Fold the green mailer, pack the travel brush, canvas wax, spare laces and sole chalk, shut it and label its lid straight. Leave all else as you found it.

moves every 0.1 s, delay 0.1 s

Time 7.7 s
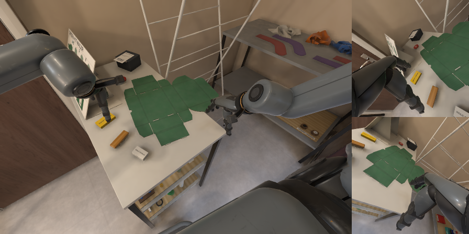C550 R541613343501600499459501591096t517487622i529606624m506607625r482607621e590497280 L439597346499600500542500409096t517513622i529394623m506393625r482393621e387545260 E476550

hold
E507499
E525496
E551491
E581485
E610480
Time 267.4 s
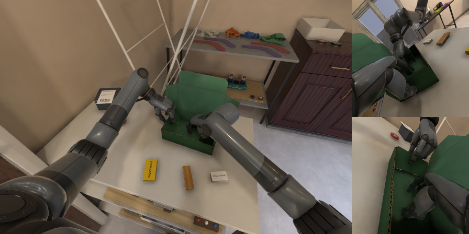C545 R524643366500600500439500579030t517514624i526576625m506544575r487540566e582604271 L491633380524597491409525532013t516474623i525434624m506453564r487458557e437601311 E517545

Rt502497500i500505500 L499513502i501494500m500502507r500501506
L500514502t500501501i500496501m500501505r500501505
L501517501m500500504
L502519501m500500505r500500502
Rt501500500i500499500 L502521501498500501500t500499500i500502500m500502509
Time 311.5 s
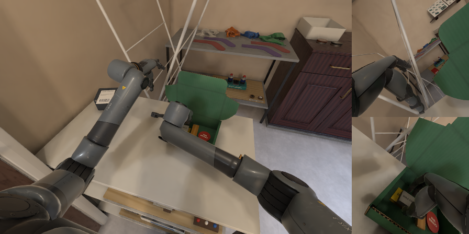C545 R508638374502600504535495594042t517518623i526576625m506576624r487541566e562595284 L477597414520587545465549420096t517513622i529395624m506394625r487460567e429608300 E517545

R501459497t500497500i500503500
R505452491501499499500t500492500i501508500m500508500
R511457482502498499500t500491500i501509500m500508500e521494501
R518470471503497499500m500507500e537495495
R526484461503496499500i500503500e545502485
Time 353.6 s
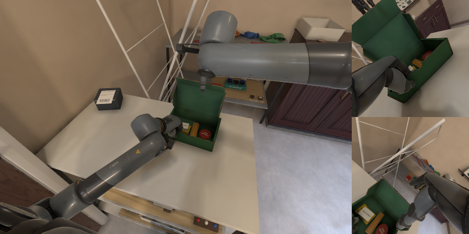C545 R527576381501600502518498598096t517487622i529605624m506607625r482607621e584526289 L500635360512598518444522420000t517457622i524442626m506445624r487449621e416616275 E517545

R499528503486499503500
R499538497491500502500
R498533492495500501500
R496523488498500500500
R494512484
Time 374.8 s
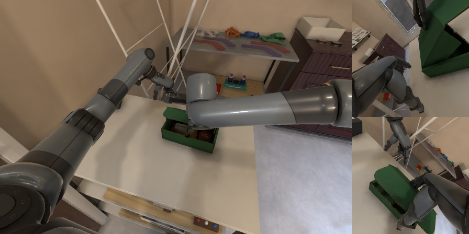C545 R517608357499600493517507598096t517487622i529608623m506607625r482607621e588534289 L490621408505600509400504505070t516512622i529394624m506456575r487460567e442578324 E517545

L526506496502516502500
L534511488501511502500
L539515482501506501500
Ri500503498 L538519480501503501500
R499500500 L533519481500501500500
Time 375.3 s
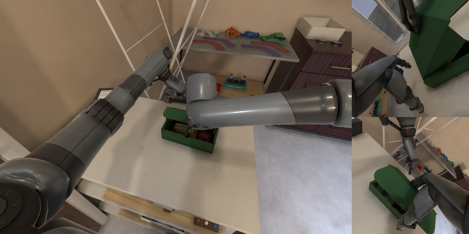C545 R517608357499600493517507598096t517487622i529608623m506607625r482607621e588534289 L507626402504599510404501527070t516512622i529394624m506456575r487460567e452580325 E517545

R495500503499500500500 L523516483
R489499507497500500500 L513512486
R484499508496499500500 L504507493
R485500508 L500503498
R491503504503499500500
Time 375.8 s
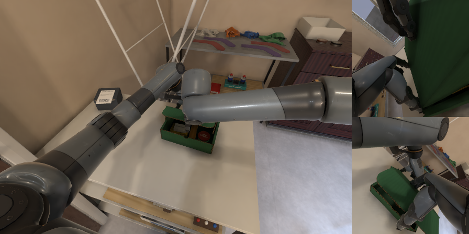C545 R512608360499599489516511598096t517487621i529608623m506607625r482607621e583535292 L515633396504599510404501527070t516512622i529394624m506456575r487460567e452585322 E517545

R497507500507500499500
R501509498510500499500 L502500499
R501510498511500499500t500502501e504503499 Lt501500500
R501513500511500498500e502504500
R501516502512500498500t500505501i500501499m500498500r500498500
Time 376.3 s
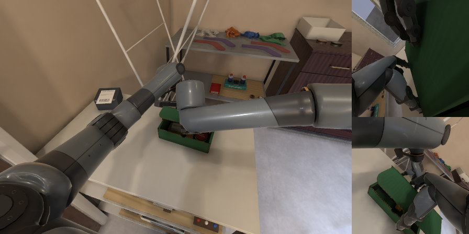C545 R511612361501600504516495599096t517485621i529608623m506607625r482607621e583537292 L516633395504599510404501527070t516513622i529394624m506456575r487460567e452585322 E517545

R502516503512500499500t500506502i500499500m500499500
R504515504510500499500t500509503i500495502m500498501r501494500 Lt501501500
R504513505507500499500i500495502
R505511506504500499500
R506510510497500500500
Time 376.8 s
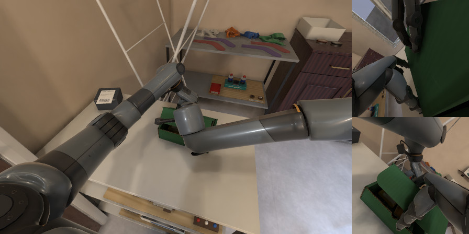C545 R512617363503597523515477596096t517488622i529607623m506606625r483601621e583543293 L516633396504599510404501527072t516514621i529394624m506456575r487460567e453585322 E517545

R507508512491500501500t500505502i500495502 Lt502499500
R505506509492500501500m500498500 Li500501500
R504505505495500501500i500493502 Lt502499500
R503505503
R503505502497500500500t499504501 Li500499500
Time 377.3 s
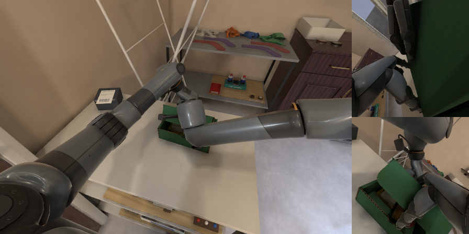C545 R513619367502599517516483597096t517489623i529608623m506606625r483601621e583543293 L516633396504599510404501527069t517512622i529396624m506456575r487460567e453585322 E517545

Lt501500499
R502505501 Li500499499
Lt501498500
hold
Lt501497501i500500499
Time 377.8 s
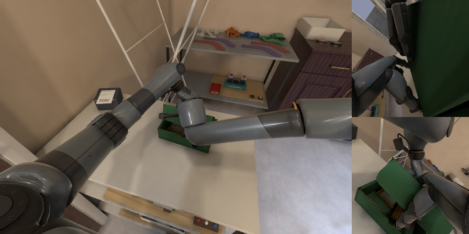C545 R513619367502599516516483597096t517489623i529607623m506606625r483601621e583543293 L516633396504599510404501527067t517510621i529396623m506456575r487460567e453585322 E517545

Li500502501
Li499504502
Li499506502
Li499507502
Li499506501
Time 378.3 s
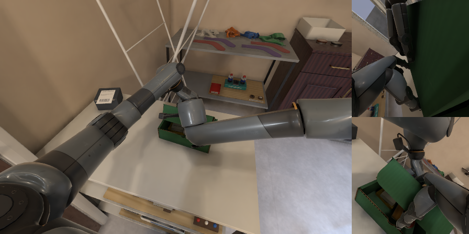C545 R513619367502599516516483597096t517489623i529607623m506606625r483601621e583543293 L516633396504599510404501527063t518509622i528401625m506456575r487460567e453585322 E517545

hold
Li500503501
Lt501500500i500502501
Rt498503501i500493503 Li500502501
hold
hold
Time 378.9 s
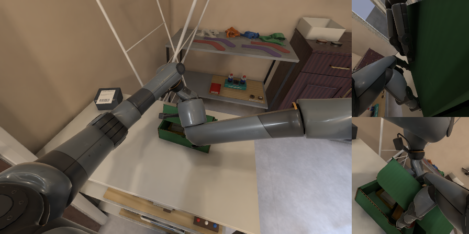C545 R513619367502599516516483597096t517489622i529608623m506606625r483601621e583543293 L516633396504599510404501527061t518508622i528405626m506456575r487460567e453585322 E517545

hold
Li500499499
hold
Li500498499
hold
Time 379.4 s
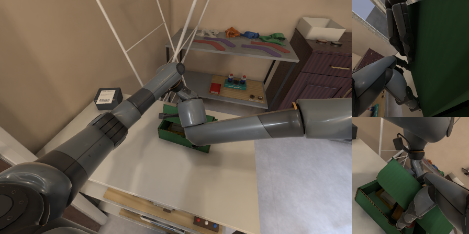C545 R513619367502599516516483597096t517488622i529607623m506606625r483601621e583543293 L516633396504599510404501527061t518509622i528404626m506456575r487460567e453585322 E517545

hold
Li500499500
hold
Li500500501
Li500501500
hold
Li500501500
hold
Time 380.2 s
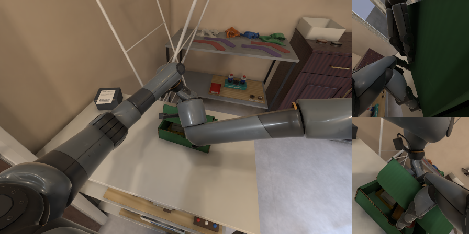C545 R513619367502599516516483597096t517488622i529607623m506606625r483601621e583543293 L516633396504599510404501527061t518509622i528404626m506456575r487460567e453585322 E517545

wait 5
Li500499499
hold
hold
Li500499500
Li500501501
Rt500503501
hold
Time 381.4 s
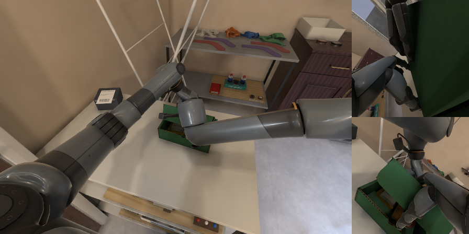C545 R513619367502599516516483597096t517488622i529607623m506606625r483601621e583543293 L516633396504599510404501527061t518509622i528404626m506456575r487460567e453585322 E517545

hold
hold
hold
Li500499500
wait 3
Li500499499
hold
Li500498499
hold
Li500499500
hold
Li500501500
Lt500499500i500502500
hold
Li500502501
Li500502501
Lt501500500
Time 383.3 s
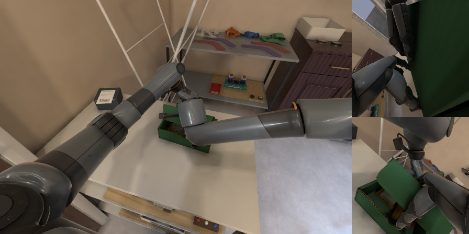C545 R513619367502599516516483597096t517488622i529607623m506606625r483601621e583543293 L516633395504599510404501527061t517508622i528404626m506456575r487460567e453585322 E517545

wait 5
Li500499500
hold
hold
hold
hold
Li500499499
hold
hold
hold
Li500499500
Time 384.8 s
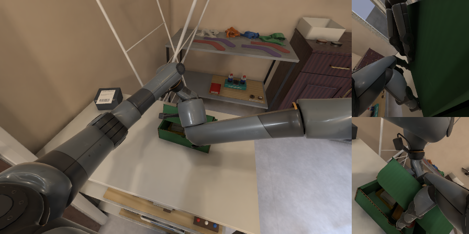C545 R513619367502599516516483597096t517488622i529607623m506606625r483601621e583543293 L516633396504599510404501527061t517508622i528403625m506456575r487460567e453585322 E517545

Li500500501
Li500501501
hold
Li500502500
hold
hold
Li500499500
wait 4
Lt501500500
Li500499499
hold
hold
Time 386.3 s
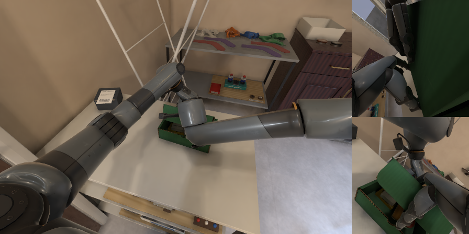C545 R513619367502599516516483597096t517488622i529607623m506606625r483601621e583543293 L516633395504599510404501527061t518508622i528404626m506456575r487460567e453585322 E517545

Li500499500
Lt502501500
Li500501501
hold
Li500502500
Lt501500500i500502500
Li500501500
hold
hold
hold
Lt500500501
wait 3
Lt501499500
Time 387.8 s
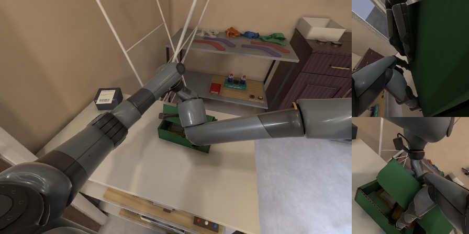C545 R513619367502599516516483597096t517488622i529607623m506606625r483601621e583543293 L516633395504599510404501527060t518507622i528404626m506456575r487460567e453585322 E517545

hold
hold
Lt501499500
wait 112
R502508500
R502512500497500500500e498502501
R502514500496500500500e495501502
R501515500495500500500e496504502
R501515500494500501500 Lt502500500
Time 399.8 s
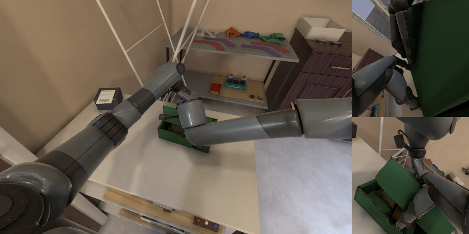C545 R514622367502599515516485598096t517488622i529608623m506606625r483601621e582543294 L516633396504599510404501527060t518507622i528404626m506456575r487460567e453585322 E517545

R502513500494500501500
R502511500493500500500
R502510501493500500500 Li500499500
R502510501493500501500
R502511501493500501500 L500501501
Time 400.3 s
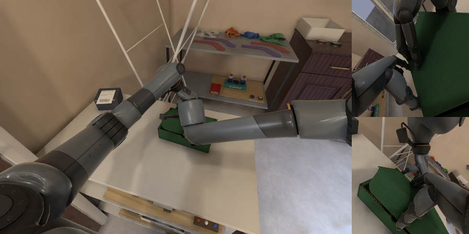C545 R513624367501600510516490598096t517487622i529606623m506606624r483601621e581545294 L516633396504599510404501527060t518507622i528404626m506456575r487460567e453585323 E517545

Rt500507502i500496501
L499501501
hold
Lt501500501
Lt501500500
Li500499499
hold
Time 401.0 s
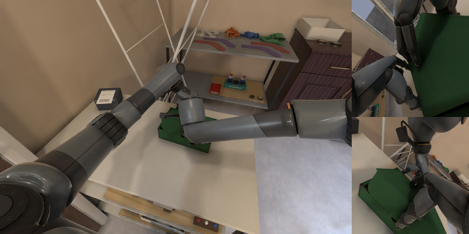C545 R513624368501600509516491598096t517488622i529606623m506607624r483601621e581544294 L516633396504599510404501527060t518507622i528404626m506456575r487460567e453585323 E517545

Lt501500500
Li500498500
Li500499500
hold
Li500501500
hold
Li500501500
hold
hold
Li500501501
Li500502501
Lt502500500
hold
hold
Li500501500
hold
Li500499500
hold
L500502501
hold
hold
Li500499499
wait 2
